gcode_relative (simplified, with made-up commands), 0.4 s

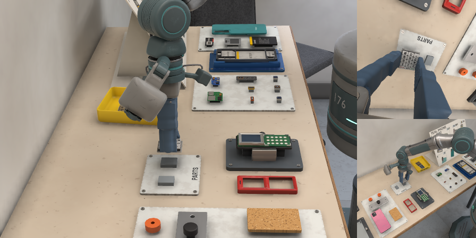R 720 149 58, 6 13 -99, 46 87 14, 35. Camera 1088 1061 652, -35 -81 -48, -91 41 -3

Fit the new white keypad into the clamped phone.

G91 G1 X-70.6 Y22.2 Z8.8 A-1.5 B0.1 C-0.5 S30.6
